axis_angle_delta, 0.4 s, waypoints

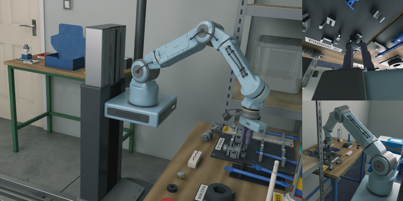R 595 -302 66, -4 -8 -100, 71 -71 3, 18. Base. Camera 639 -1493 566, -32 89 -31, 93 36 7

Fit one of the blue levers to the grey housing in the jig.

position: 4.9 2.6 -0.1; rotation: 0.07 -0.09 -0.99 30.4
base: 0.0 0.0 0.0
